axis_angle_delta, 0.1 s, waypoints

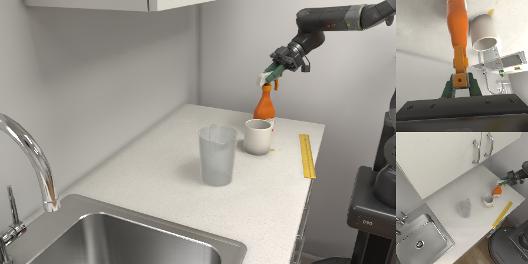R 27 -474 223, 65 -48 -59, 59 81 0, 24. Camera 1187 -130 558, -80 -43 -42, -47 88 0

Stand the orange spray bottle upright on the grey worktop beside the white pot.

position: 0.0 0.0 -0.4; rotation: -0.74 -0.67 -0.03 0.1; gripper: 1.7
